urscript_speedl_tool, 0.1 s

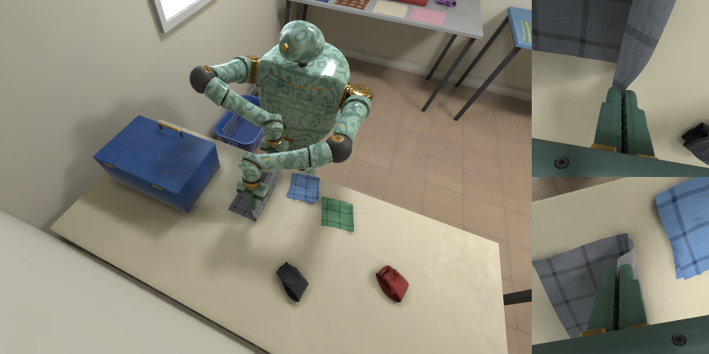R 57 852 661, 12 99 -6, 90 -13 -42, 2. L -39 864 444, 1 96 -26, 90 -12 -41, 2. Base. Camera 960, 1 83 56, 100 -1 0

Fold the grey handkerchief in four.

speedl(in_tool([0.007, -0.077, 0.029, -0.18, -0.01, -0.01]), a=5) # right
rq_move(255) # right
speedl(in_tool([0.005, -0.059, 0.024, -0.16, -0.08, 0.03]), a=5) # left
rq_move(255) # left
set_base([0.000, 0.000, 0.00])
